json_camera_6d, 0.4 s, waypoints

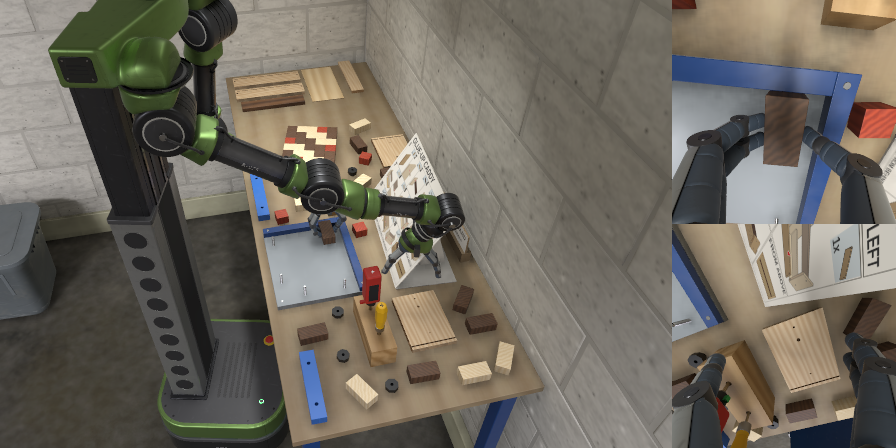R 212 129 1605, 0 72 69, 100 2 -2, 126, tips 0 -75 146, 12 74 147, -12 74 147. L -29 18 1843, -1 73 69, 97 -15 17, 34, tips 0 26 144, 12 -26 146, -12 -26 146. Base. Camera 1345, 0 -72 -69
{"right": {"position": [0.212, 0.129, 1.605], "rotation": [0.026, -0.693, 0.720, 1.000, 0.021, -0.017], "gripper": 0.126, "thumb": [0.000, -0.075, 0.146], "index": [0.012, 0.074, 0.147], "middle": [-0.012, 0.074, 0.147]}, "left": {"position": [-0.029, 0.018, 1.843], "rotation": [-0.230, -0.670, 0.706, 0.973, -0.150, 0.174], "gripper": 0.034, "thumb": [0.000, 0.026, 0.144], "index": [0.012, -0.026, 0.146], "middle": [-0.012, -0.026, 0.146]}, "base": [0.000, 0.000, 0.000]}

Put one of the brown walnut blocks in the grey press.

{"right": {"position": [0.212, 0.129, 1.605], "rotation": [0.026, -0.694, 0.720, 1.000, 0.020, -0.017], "gripper": 0.126, "thumb": [0.000, -0.075, 0.146], "index": [0.012, 0.074, 0.147], "middle": [-0.012, 0.074, 0.147]}, "left": {"position": [-0.031, 0.021, 1.846], "rotation": [-0.229, -0.670, 0.706, 0.972, -0.202, 0.124], "gripper": 0.036, "thumb": [0.000, 0.027, 0.144], "index": [0.012, -0.028, 0.146], "middle": [-0.012, -0.027, 0.146]}, "base": [0.000, 0.000, 0.000]}
